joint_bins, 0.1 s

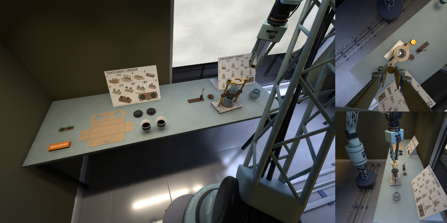R joints 40 43 74 0 63 8, 736 -586 382, 0 0 -100, 74 67 0, 26. Torso joints 220. Base. Camera 56 191 847, 64 -16 -75, -24 -97 0

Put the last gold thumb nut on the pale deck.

128 128 129 128 127 128 1 128 128 128 128
